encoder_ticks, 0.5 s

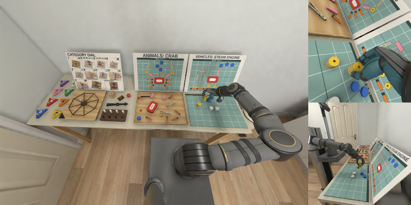R joints 87 73 76 92 -47 47 -46, 491 -210 76, 0 0 -100, 84 55 0, 21, tips 13 22 105, 18 57 106, 4 55 105. Torso joints 481. Base. Camera 10 161 701, 56 2 -83, 4 -100 0
3041,2881,2912,3097,1516,2577,1527,21,13,22,105,18,57,106,4,55,105,481,0,0,2048

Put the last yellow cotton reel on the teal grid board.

3086,2889,2868,2941,1524,2566,1576,6,14,37,101,17,46,103,4,51,103,481,0,0,2048
